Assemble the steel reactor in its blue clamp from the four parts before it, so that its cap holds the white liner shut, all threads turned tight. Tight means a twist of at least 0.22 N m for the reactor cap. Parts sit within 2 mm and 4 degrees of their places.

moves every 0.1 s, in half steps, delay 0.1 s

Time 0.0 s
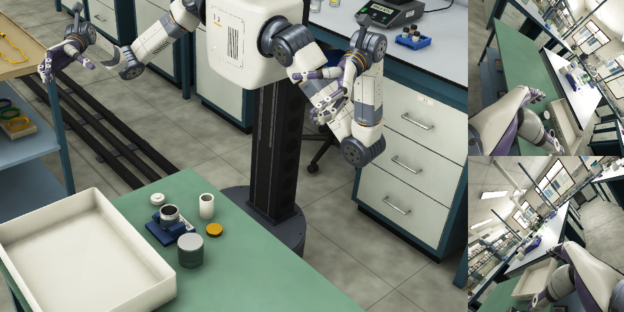C535 R394662576554515417417493444096t515488623i521606624m504606625r487607622l472604602e409710691 L543645518405521477472471592096t515512623i521394624m504394625r487393622l472396602e594710565

hold
R500496500 L500496500
R500484500e500484500 L500484500e500484500
R500468500e500466500 L500466500e500468500
R500452500e498454499 L500452500e501454498
R500444500e497450497 L502444501e504446493
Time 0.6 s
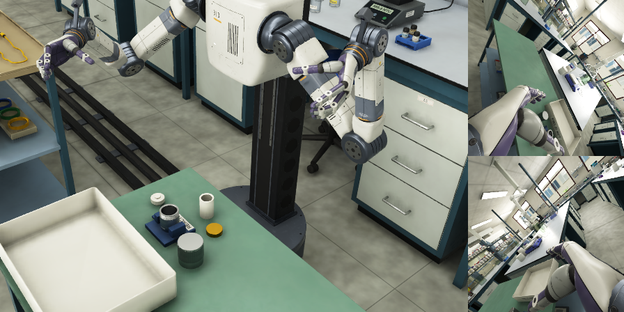C535 R394655576554515417417492444096t515488623i521606624m504606625r487607622l472604602e409704690 L543639518405521477472472592096t515512623i521394624m504394625r487393622l472396602e595703565

R500448500e497452497 L500448500e503448495
R500456500e500456500 L500456500e501456498
R500458500e500458500 L500460500e499460502
R500460500e500458500 L500460500e499460502
R500460500e502460501 L500460500e499460502
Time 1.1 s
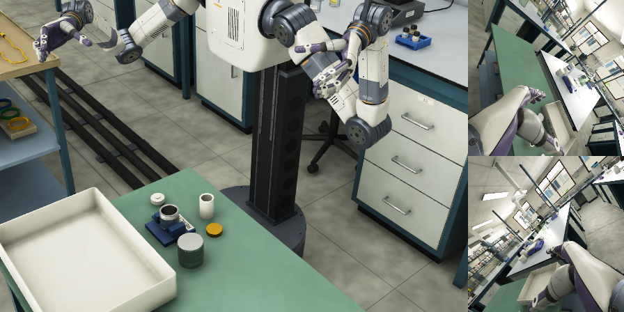C535 R394643576554515417417493444096t515488623i521606624m504606625r487607622l472604602e409692690 L544626518405521477472472592096t515512623i521394624m504394625r487393622l472396602e595691564

R500462500e501460502 L500462500e498462501
R500470500e505464503 L500470500e496470509
R500484500e505478503 L500484500e496484509
hold
hold
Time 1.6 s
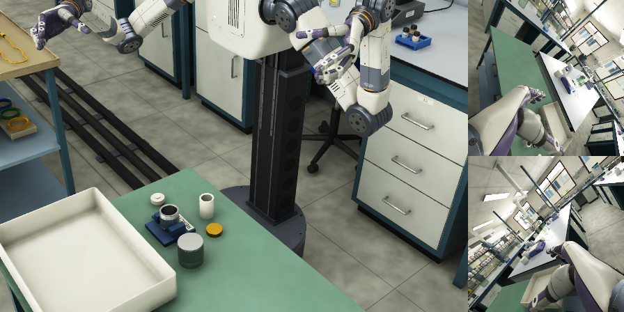C535 R394637576554515417417492445096t515488623i521606624m504606625r487607622l472604602e409685691 L544620518405521477472472592096t515512623i521394624m504394625r487393622l472396602e594685566

hold
hold
hold
hold
Li498500500m500513500r500505501
Li496500500m500539491r500528499l501515506
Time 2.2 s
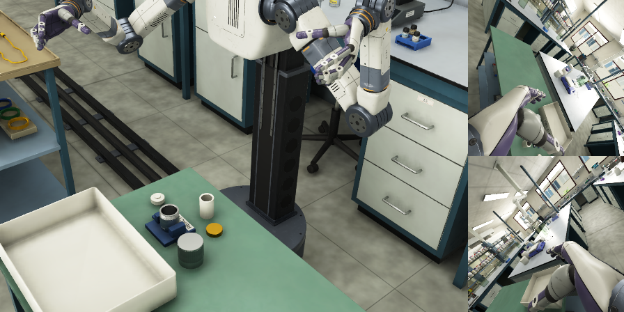C535 R394637576554515417417493445096t515488623i521606624m504606625r487607622l472604602e409685691 L544620518405521477472472592096t515512623i521394624m504397625r487394622l472396602e594685565

Li495500500m501556468r501560478l505546502
Lm502544454r502557452l507562477
Li498500500m502521461r505531448l505545454
Lm501505481r502506469l503516459
Lr500500490l501501482
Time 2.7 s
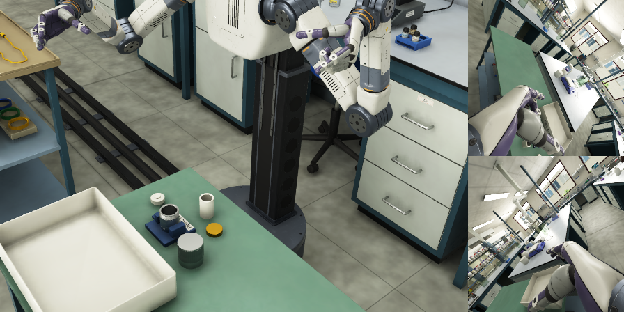C535 R394637576554515417417493445096t515488623i521606624m504606625r487607622l472604602e409685691 L544620518405521477472472592072t515512623i516395624m506456577r490460571l478463572e594685565

Lr500500497l501499495
L497506495502498499500t500491501i500509501m500500499l501499497
L494518484505496497500t500488501i500511501r500500499
L487536470510492494500t500486501i500514501
L482554458517490492500t500495501i500504501
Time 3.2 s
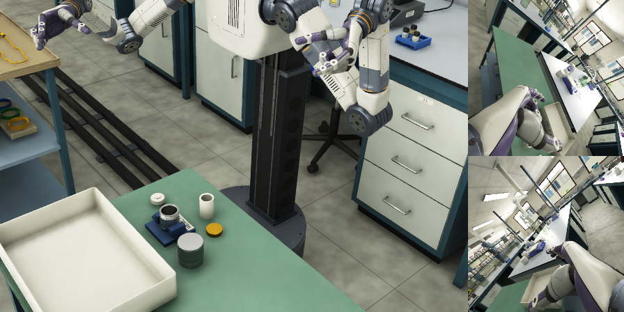C535 R394637576554515417417493445096t515488623i521606624m504606625r487607622l472604602e409685691 L543623516406523476470470590056t515502624i515405625m506457574r490460566l479461560e594685566

L477568455519486490500t500485501i500517501m500500498r500500499l500500498
L473576454520484489500t500498500i500503500m500499500r499500500l500501500
L468580457519484484500t501483499i501516499m500500498r500500499l500500499
L466582462517486482500t500504499i500496499m500500501r500500501l500500501
L465586468517486482500t499503499
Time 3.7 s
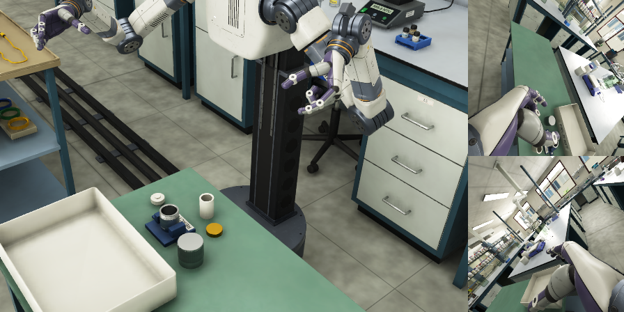C535 R394637576554515417417493445096t515488623i521606624m504606625r487607622l472604602e409685691 L535645503414539469453459579033t516487625i516421626m506456573r490460565l479461559e597686570

L461588473515486481500e515486500
L459586481514488479500t500502500e516480494
L457586491512490476500e512478485
L453586498508490475500e506476477
L449584505507492475500e502474469
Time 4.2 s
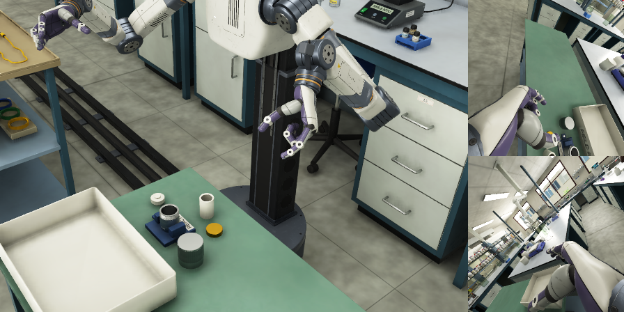C535 R394637576554515417417493445096t515488623i521606624m504606625r487607622l472604602e409685691 L525667499425557466439461569044t515493624i515414625m506456574r490460566l479461560e600682569

L445582513505494474500e496472462
L443578522503496474500e488470451
L438576531498498475500e479472445
L436570539494500476500
L436564545492504475500
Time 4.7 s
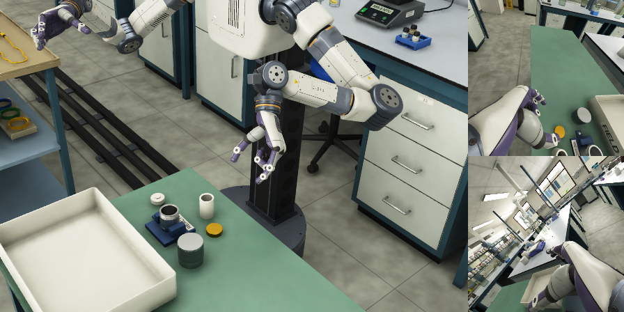C535 R394637576554515417417493445096t515488623i521606624m504606625r487607622l472604602e409685691 L511688504442573463429476566043t515493625i515414625m506456574r490460566l479461560e597675558

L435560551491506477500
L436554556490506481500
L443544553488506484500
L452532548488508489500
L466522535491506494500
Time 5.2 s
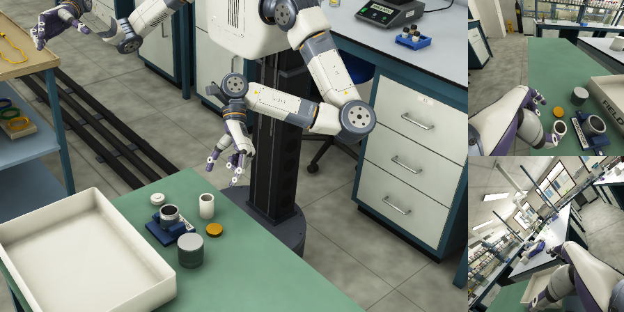C535 R394637576554515417417493445096t515488623i521606624m504606625r487607622l472604602e409685691 L495702518454578457429497571043t515493625i515414625m506456574r490460566l479461560e578685551

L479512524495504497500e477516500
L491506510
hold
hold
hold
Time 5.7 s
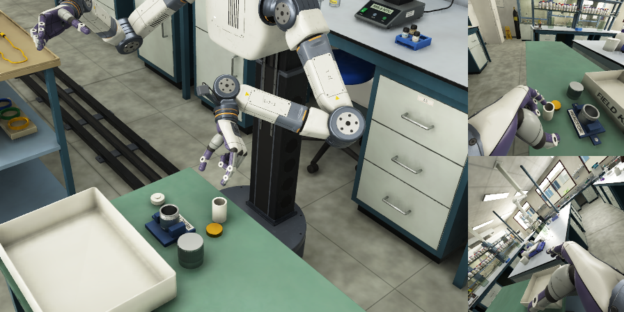C535 R394637576554515417417493445096t515488623i521606624m504606625r487607622l472604602e409685690 L492704521455577456430500572043t515493625i515414625m506456574r490460566l479461560e575687551

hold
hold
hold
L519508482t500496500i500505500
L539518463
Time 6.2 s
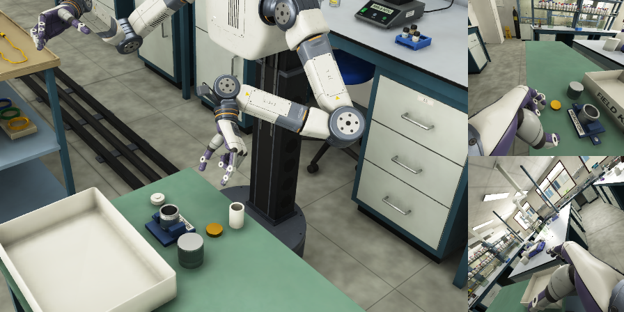C535 R394637576554515417417493445096t515488623i521606624m504606625r487607622l472604602e409685691 L493704520454577456431500572042t515493625i515415625m506456574r490460566l479461560e577686551

L553530448t500496500i500505500e566448499
L552538441t500496500i500505500e563446498
L538538450i500505500e542460498
L519532466t500497500i500505500
L505522481t500497500i500505500
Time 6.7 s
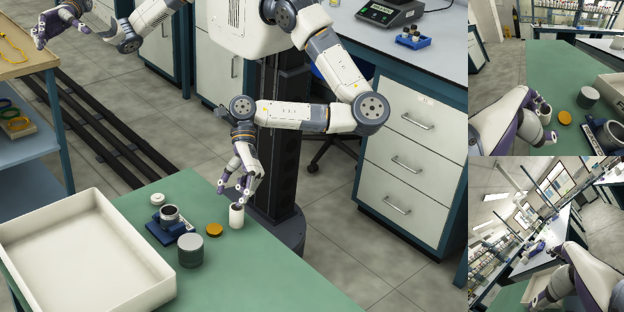C535 R394637576554515417417493445096t515488623i521606624m504606625r487607622l472604602e409685691 L503713507454577456431500572032t515487625i515423625m506456574r490460566l479461560e590676551

L499514489t500496500i500505500
L497508495t500496500i500504500
Lt500496500i500504500
Lt500495500i500504500
Lt500495500i500504500
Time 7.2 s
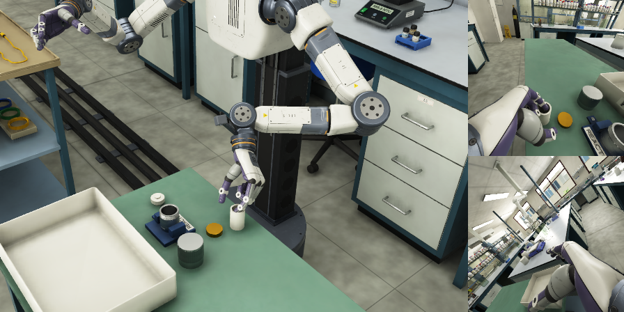C535 R394637576554515417417493445096t515488623i521606624m504606625r487607622l472604602e409685691 L503715505454577456431500572024t515482625i516429625m506456574r490460566l479461560e589676551

Lt500495500i500504500
Lt500495500i500504500
Lt500495500i500505500
Lt500495500i500505500
Lt500495500i500505500
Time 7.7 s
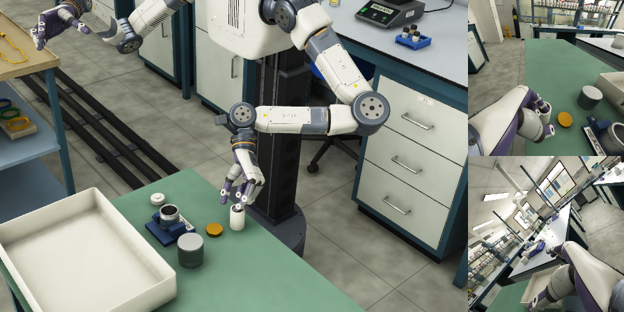C535 R394637576554515417417493445096t515488623i521606624m504606625r487607622l472604602e409685691 L503715506454577456431500572012t515473625i516436626m506456574r490460566l479461560e589676551

Lt500495500i500505500
Lt499495500i500505500
Lt499495500i500506500
Lt500495500i501506500
Lt500494500i501506500
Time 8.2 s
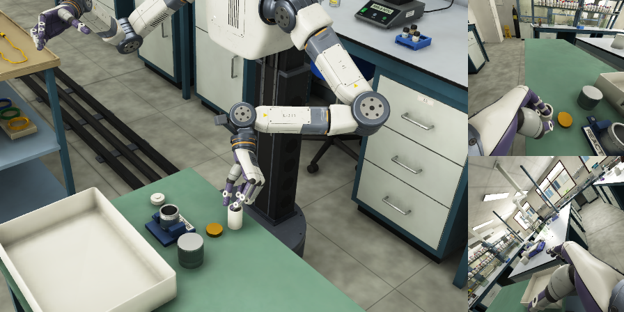C535 R394637576554515417417493445096t515488623i521606624m504606625r487607622l472604602e409685691 L503715506454577456431500572000t515466625i516444626m506456574r490460566l479461560e589676551

Lt500494500i501505500
Lt500496500
Lt500500499i500501499
Lt500501500i500499500
Lt500503500i500498500
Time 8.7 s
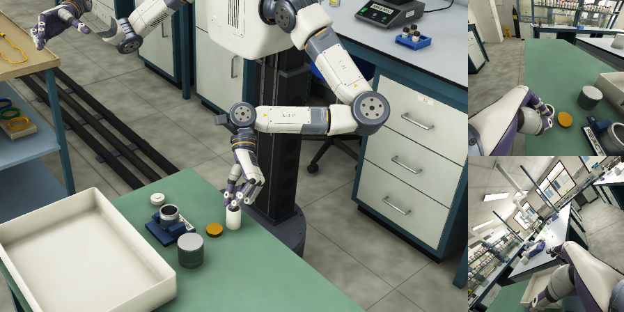C535 R394637576554515417417493445096t515488623i521606624m504606625r487607622l472604602e409685691 L503715506454577456431500572000t515463625i517446626m506456574r490460566l479461560e589676551

L500498500t500504500i499496500
L500494500t500508500i499490500
L502488501t500518499i499480499
L502484501t500525499i499473499
L504482501t500518499
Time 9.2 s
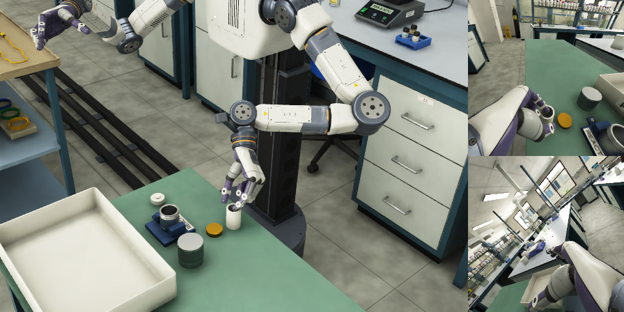C535 R394637576554515417417493445096t515488623i521606624m504606625r487607622l472604602e409685691 L503714506454577456430500572019t515477625i516431626m506456574r490460566l479461560e589676551

L506484500
L509486498i500498500
L511490499
L510492501
L510494501
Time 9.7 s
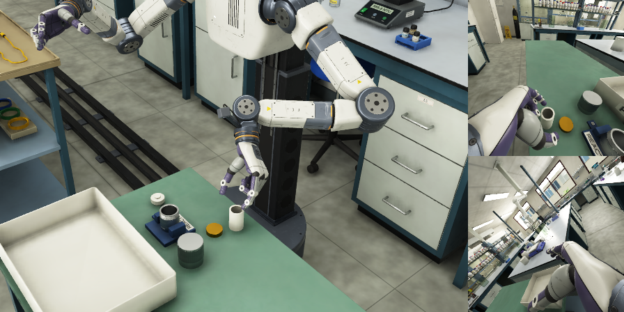C535 R394637576554515417417493444096t515488623i521606624m504606625r487607622l472604602e409685691 L506710506454577456431500572040t515491624i515416625m506456574r490460566l479461560e592672550

L511496499
L509498498
L506500500
L504500501
hold
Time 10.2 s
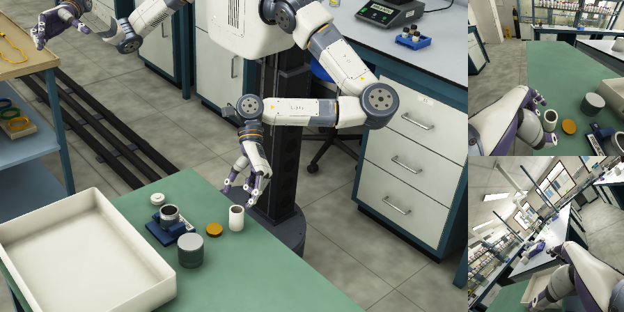C535 R394637576554515417417493445096t515488623i521606624m504606625r487607622l472604602e409685691 L508709505454577456431500572040t515491624i515416625m506456574r490460566l479461560e594670550

L502500501
hold
hold
L501512490t500495500i500504500e499498498
L501524482t500494500i500506500e499500498
L501526482t500494500
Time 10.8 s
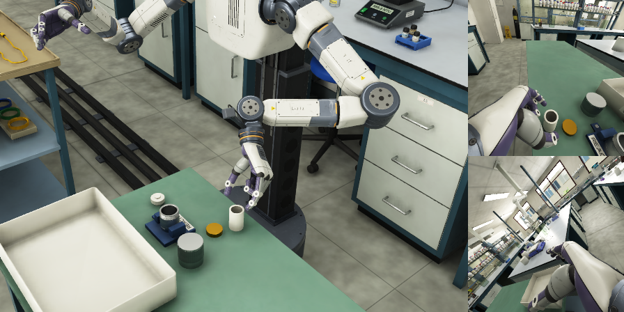C535 R394637576554515417417493445096t515488623i521606624m504606625r487607622l472604602e409685691 L508711504455577456430500572037t515489624i515418625m506456574r490460566l479461560e594670550

L497522487i500505500
L496514493t500497500i500505500
L497508495t500497500i500505500
L499504498t500496500i500505500
Lt500496500i500504500
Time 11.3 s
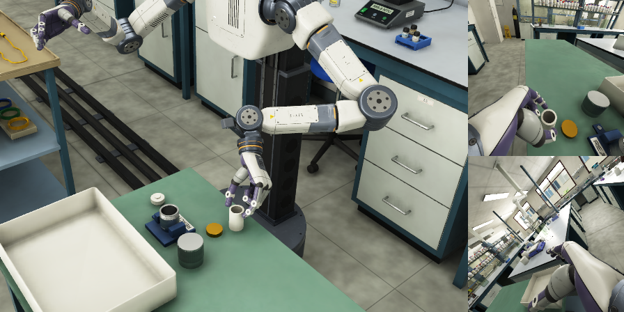C535 R394637576554515417417493445096t515488623i521606624m504606625r487607622l472604602e409685691 L507715501454577456431500572026t515482624i515427625m506456574r490460566l479461560e593672551

Lt500496500i500504500
Lt500497500i500504500
Lt500496500i500504500
Li499500500
Lt501492499i501508498m500500499r500500499l500500499
Lt501484496i502518495m500500497r500500497l500500497
Lt502476493i504526492l501500497
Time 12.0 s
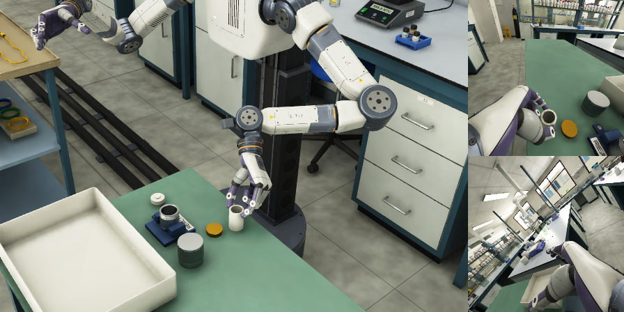C535 R394637576554515417417493445096t515488623i521606624m504606625r487607622l472604602e409685691 L507715501454577456431500572019t515477624i515431625m506456573r490460566l478461559e593672551

Li504524492m500500497r500500497
Lt502475493i504525492m500500497r500500497l501499498
Lm500500497r500500497l501500498
Lm500500497r500500497l500500498
L500494500t503475492m500500497r500500497l500500498
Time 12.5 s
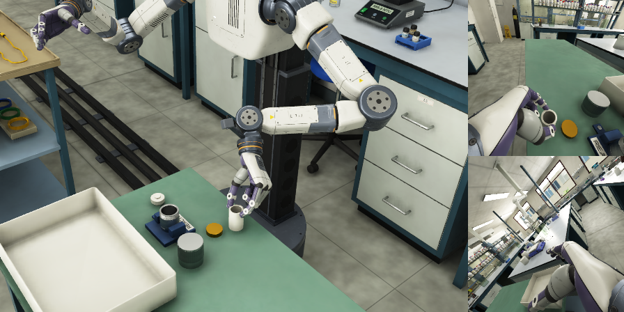C535 R394637576554515417417493445096t515488623i521606624m504606625r487607622l472604602e409685691 L507715501454577456431500572017t514477624i516432625m506456568r490460561l479460555e593672551

L498484499
L490468499500504500500m500500497r500499498l500499498
L476452498500510500500
L458444493500514500500
L441442489500516500500t504476493m500499498r499499499l500499499e465502474
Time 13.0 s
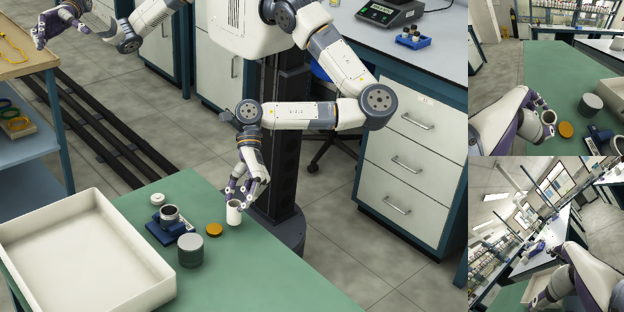C535 R394637576554515417417493445096t515488623i521606624m504606625r487607622l472604602e409685691 L505709501453578458433500574017t514476624i516432625m506456564r490459558l479459552e592670549

L426448489500518500500e451514473
L419456487500520500500e443522475
L414466488500520500500r500499499e435530479
L412474487499520502500e430528482
L416486488499518502500e433524487
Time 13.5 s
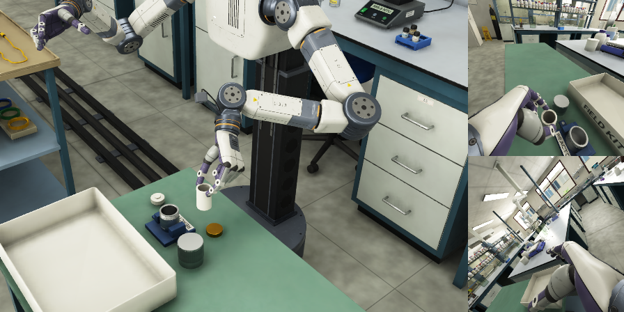C535 R394637576554515417417493445096t515488623i521606624m504606625r487607622l472604602e409685690 L483696499447578467447500585018t515476624i516432625m506455562r490458556l478458551e575676542

L426496489500516500500e442520491
L444504492500512500500e456516495
L462508494499508502500e471512499
L478508498498504501500e485506500
Le494502500
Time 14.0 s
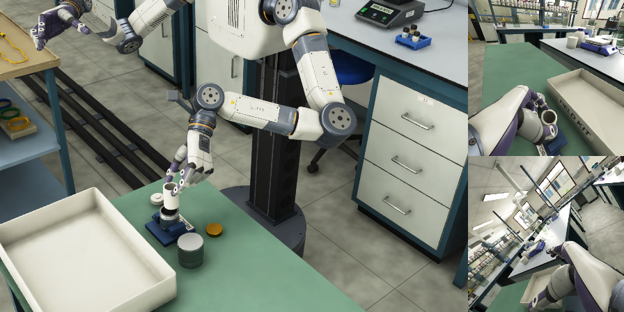C535 R394637576554515417417493445096t515488623i521606624m504606625r487607622l472604602e409685691 L468696497443577473457500590018t515476624i516432625m506455562r490458556l478458551e564680541

hold
hold
hold
L502506501
L504510499
L504512499
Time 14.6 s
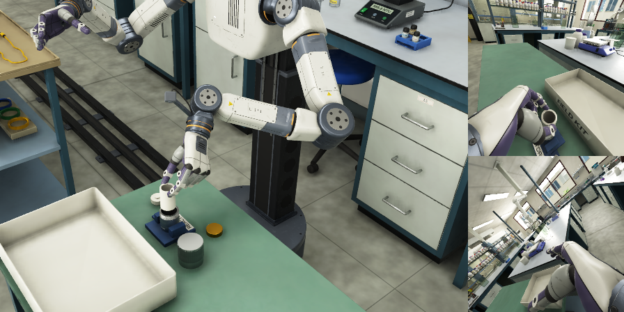C535 R394637576554515417417493445096t515488623i521606624m504606625r487607622l472604602e409685691 L467697497443577473457500590018t515476624i516432625m506455562r490458556l478458551e565680541

L502510501
L499510502
L500510500
L500512500
L500514500
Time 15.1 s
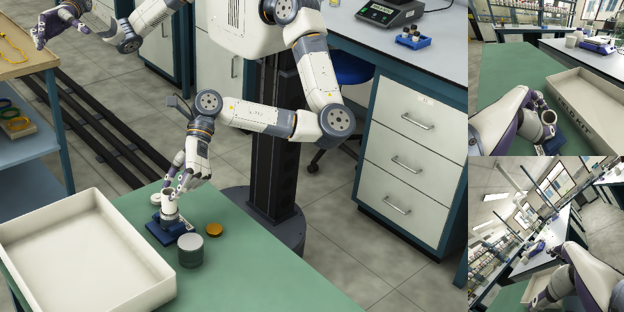C535 R394637576554515417417493445096t515488623i521606624m504606625r487607622l472604602e409685691 L468700497443577473457500590018t515476624i516432625m506455562r490458556l478458551e565681542

L500518500
L500520500
L500522500
L500522500
L500522500
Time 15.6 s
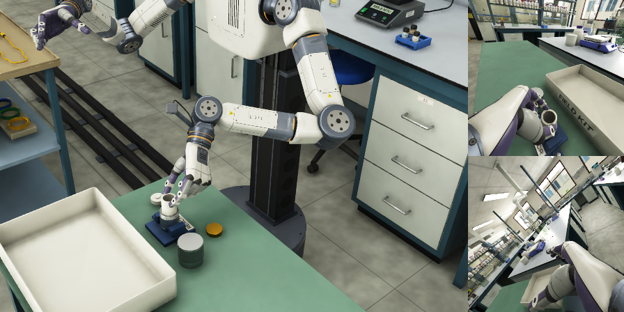C535 R394637576554515417417493445096t515488623i521606624m504606625r487607622l472604602e409685691 L468705497443577473457500590018t515476624i516432625m506455562r490458556l478458551e566683543

L500520500
L500518500
L500514500
L500508500
hold
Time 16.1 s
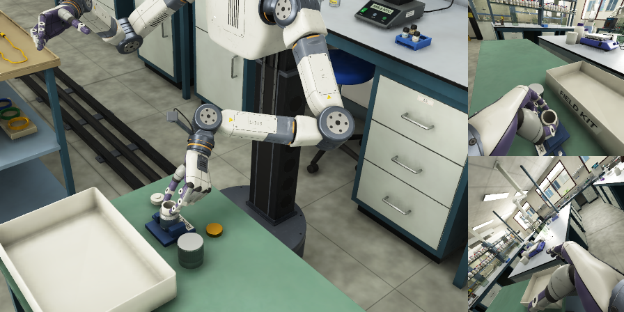C535 R394637576554515417417493445096t515488623i521606624m504606625r487607622l472604602e409685691 L468710497443577473457500590018t516476624i516432625m506455562r490458556l478458551e566684545

hold
Lt502487497i501513496
Lt499500500i500501500
Lt500502500i500498500
L499496502t500504500i501496500
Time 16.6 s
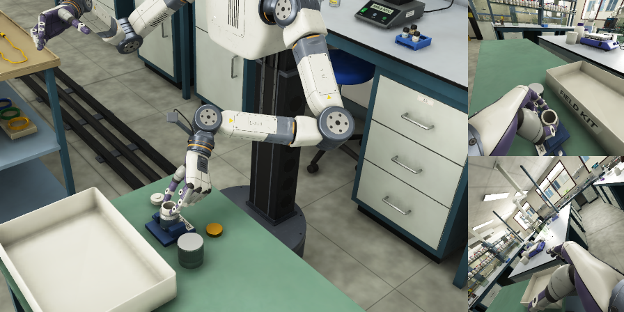C535 R394637576554515417417493445096t515488623i521606624m504606625r487607622l472604602e409685691 L468710497443577473457500590020t516478624i516431626m506455562r490458556l478458551e566684545

L503482505t500509500i500490500m500501503r500501502l500501501
L506468510500498500500t499513500i499485500m500501507r500503503l500502504e503488490
L507456527500492500500t500509500i499489500m500501508r500501506l500501503e496492491
L505452551500486500500t500504500i499495500m500500506r500500504l501501506
L495478573500484500500t500501500i499500500m500500505r500501503
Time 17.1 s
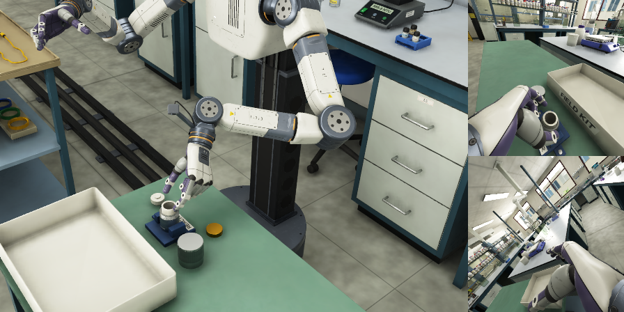C535 R394637576554515417417493444096t515488623i521606624m504606625r487607622l472604602e409685691 L469703501444577470454500589039t515490624i516416626m506457570r490460561l478460555e565683544

L484510585499482502500r500500502
L475536587499482502500r500500502
L473550580500482500500r500500502l500500501e446548540
L475552566500484500500r500500502e453540537
L477548550499486502500e462534534
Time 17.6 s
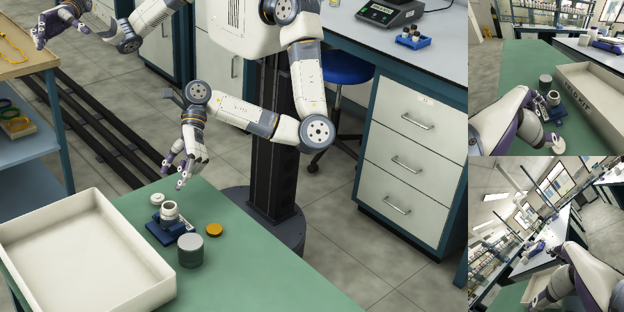C535 R394637576554515417417493445096t515488623i521606624m504606625r487607622l472604602e409685691 L465708521448576462441500581040t515491624i515416626m506457574r490460565l479461559e553695553

L481538532499490502500
L487528517500494500500
L492514508
L497506503
hold
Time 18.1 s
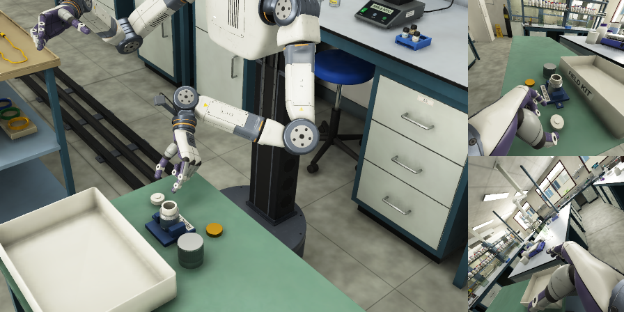C535 R394637576554515417417493445096t515488623i521606624m504606625r487607622l472604602e409685691 L461716528450576458436500577040t515491624i515416626m506457574r490460565l479461560e548699557

hold
L490520489t500495500i500504500
L480540480
L478542480i500504500
L484532483t500496500i500505500
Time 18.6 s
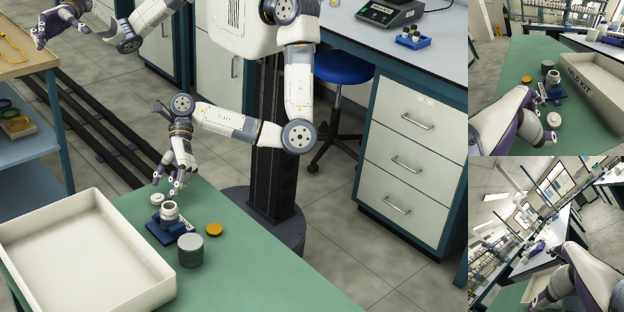C535 R394637576554515417417493445096t515488623i521606624m504606625r487607622l472604602e409685691 L458722525450576458436500577033t515486624i515420626m506457574r490460566l479461560e546700558

L490522489i500505500
L493514494t500496500i500506500
L497508497t500496500i500506500
Lt500496500i500507500
L500500500t500496500i500507500
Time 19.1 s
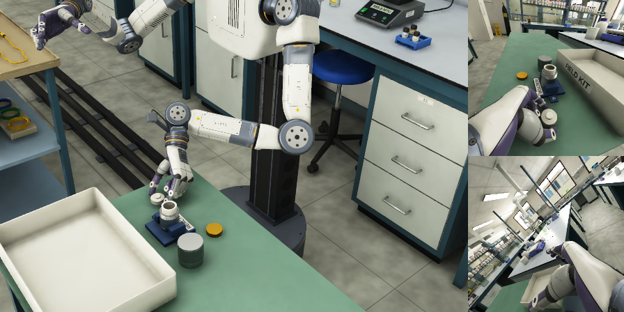C535 R394637576554515417417493445096t515488623i521606624m504606625r487607622l472604602e409685691 L456726523450576458436500577023t515481624i515429626m506457574r490460566l479461560e545700559

Lt500496500i500507500
Lt500499500i500502499
Lt500493499i501509498l500500499
Lt501485497i502515496m500500497r500499498l500500497
Lt501479495i503520494r500500497l501500497
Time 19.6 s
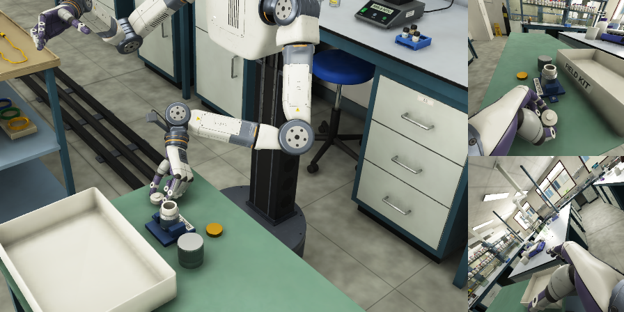C535 R394637576554515417417493445096t515488623i521606624m504606625r487607622l472604602e409685691 L456725523450576458436500577020t515479624i515433626m506457573r490460565l478461558e545700559

Lm500500497r500500497
L500494500t502478494i503521493m500500497r500500497l501499498e500494492
L501482498t502479495m500500497r500500497l501499498
L504464493500504500500m500500497r500500497l500500498
L507446487500510500500m500500497r500500497l500500498
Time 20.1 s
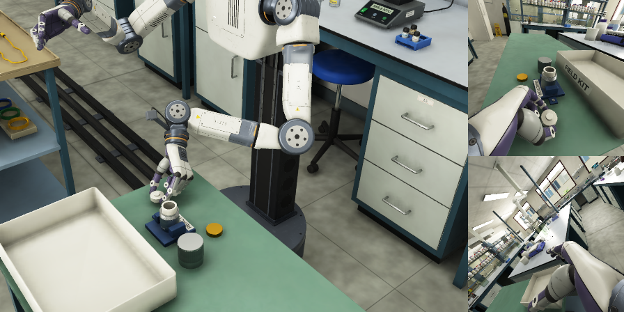C535 R394637576554515417417493445096t515488623i521606624m504606625r487607622l472604602e409685691 L457722522450576459437500577019t515479624i515434625m507456568r490460560l479460554e546699557

L513432472500514500500
L520426456500516500500m500500497r500499498l500499498e534462455
R500500500 L526432439500516500500e546452452
L532444426500518500500e555448456
L532462424500516500500m500499498r499499499l500499499e559452466
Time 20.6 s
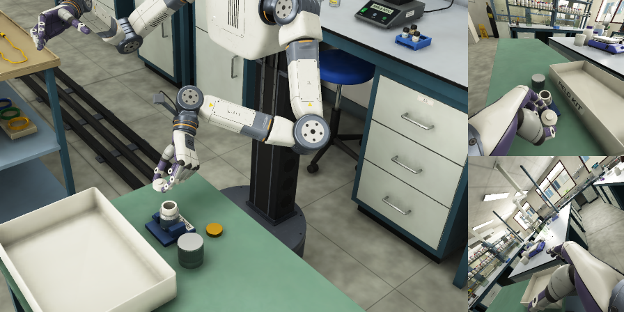C535 R394637576554515417417493445096t515488623i521606624m504606625r487607622l472604602e409685691 L462704510445576466448500586019t515478624i515434625m507456564r490459558l478459552e556689546

L530480431500514500500e554458475
L525496444500512500500
L518506461500508500500r500499499
L512508476500504500500
L504506491500502500500
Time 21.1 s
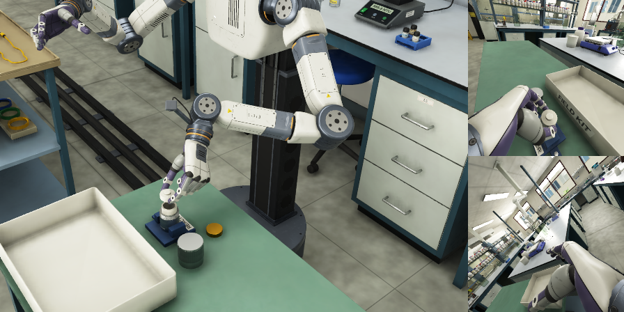C535 R394637576554515417417493445096t515488623i521606624m504606625r487607622l472604602e409685691 L467703497442576472456500590019t515478624i515434625m507455563r490458556l478458551e566681543

hold
hold
L500504500
L502510499
L502514499
L501514498
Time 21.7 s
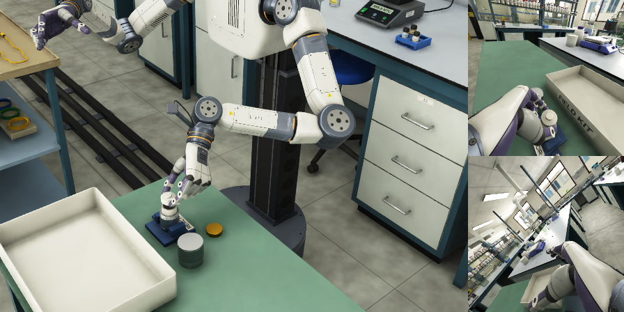C535 R394637576554515417417493445096t515488623i521606624m504606625r487607622l472604602e409685691 L468705496442576472457500590019t515478624i515434625m507455562r490458556l478458551e566682543

L500512500
L499510502
L499508502
L500506500
hold
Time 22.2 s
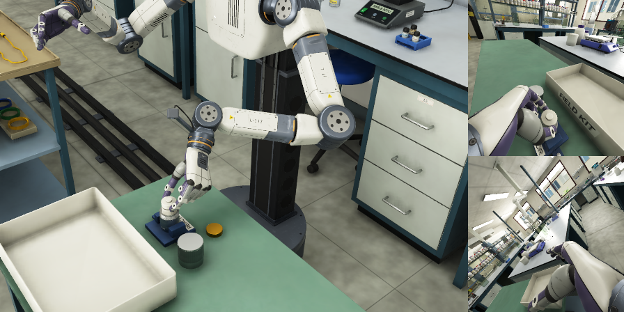C535 R394637576554515417417493445096t515488623i521606624m504606625r487607622l472604602e409685691 L468707496442576472457500590019t515478624i515434625m507455562r490458556l478458551e566683544

hold
Lt501484497i502516496
Lt501494499i501505499
Lt500501500i500499500
L502498501t500503500i500497500
L514492504500498500500t500505500i500495500
L530488506500496500500t500516499i501481499m500501505r500500503l501502502
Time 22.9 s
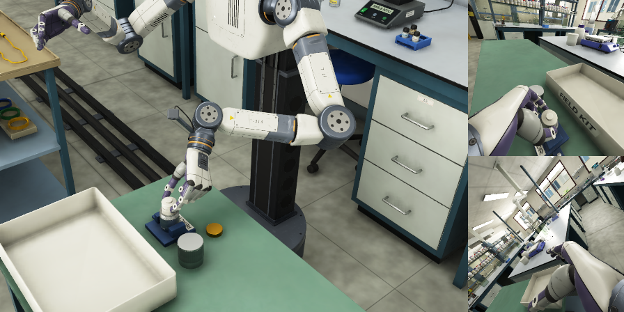C535 R394637576554515417417493445096t515488623i521606624m504606625r487607622l472604602e409685691 L469707497442576472456500590024t515482624i515430626m507455562r490458556l478458551e567682544

L557496511500492500500t500513500m500501506r500501504l500501503e549478502
L579510514500488500500t500507500i500489500m500499507r500502507l500502506e566472507
L591522515500484500500m500500506r500501505e573468513
L592530514500482500500m500500505r500501505l500500503e570466516
L580532511500484500500r500500502l501500502
